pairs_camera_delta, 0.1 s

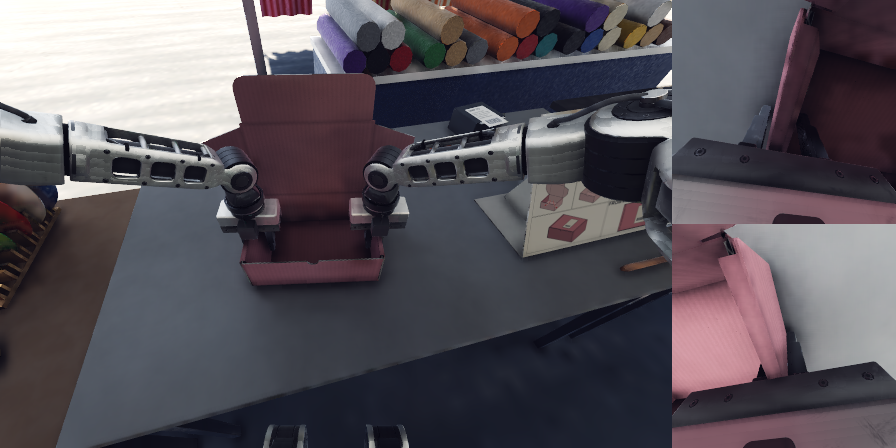R 83 41 614, 0 64 77, 100 -3 3, 9. L -167 46 601, 0 64 77, 100 -3 3, 38. Base. Head 0 50. Camera 517, 0 -64 -77

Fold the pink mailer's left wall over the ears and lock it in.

R: position x=+1 y=+2 z=+2 rotation rx=+0.1 ry=-0.1 rz=+0.1 grip=-2 | L: position x=-4 y=+0 z=+0 grip=-16 | base forward=+0 left=+0 turn_left=+0.0
